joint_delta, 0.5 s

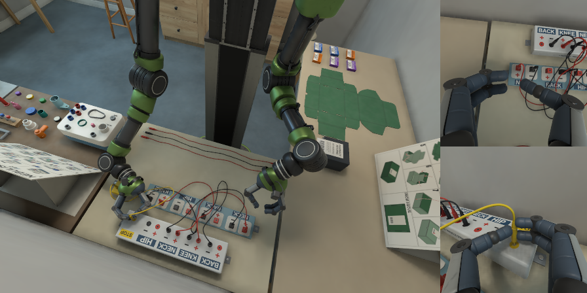R joints 18 9 48 88 -83 -33, 594 -167 73, 89 46 -6, 46 -88 8, 3, tips 0 -10 128, 12 10 131, -12 10 131. L joints 21 -18 119 50 -87 60, 454 241 152, 57 -1 -82, -1 -100 1, 18, tips 0 18 130, 12 -17 131, -12 -17 131. Torso joints 731. Base. Camera 664 124 810, -52 -10 -85, -28 96 6

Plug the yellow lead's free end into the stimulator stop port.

R504511464514489466498t500510494i500491496m500491495 L500501500500500501499t500500500i500500500m500500500 B500500500
